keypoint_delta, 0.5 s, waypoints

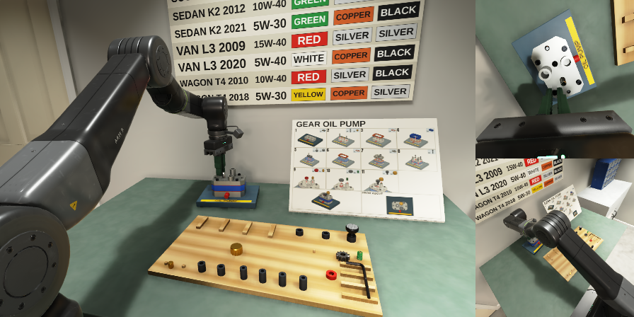R -78 316 925, 0 100 0, -51 0 -86, 9. Base. Camera 410, -1 28 96, 100 5 0

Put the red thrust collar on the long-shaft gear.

R500501501500501489500500512 B500500500
